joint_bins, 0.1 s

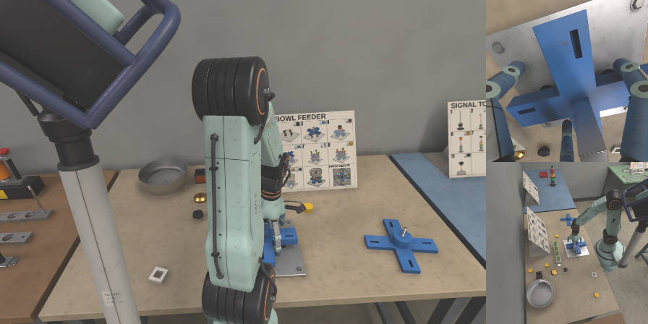R joints 19 -2 139 10 35 -162, 253 -83 48, -3 5 -100, -70 71 6, 131, tips 0 -70 147, 66 38 147, -65 37 147. Torso joints 160. Base. Camera -371 -20 718, 84 0 -54, -3 -100 -5

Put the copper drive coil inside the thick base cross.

128 128 128 128 128 128 222 128 128 128 128 128 128 128 128 128 128 128 128 128
